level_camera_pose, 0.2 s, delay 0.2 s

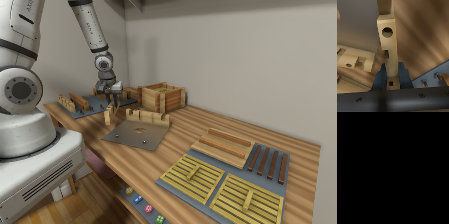R -268 300 790, -3 95 30, -100 0 -8, 19. Base. Camera 413, 1 39 92, 100 -2 0
R433575447497595530400500492019 B500500500

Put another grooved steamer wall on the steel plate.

R443578434485595526414501450000
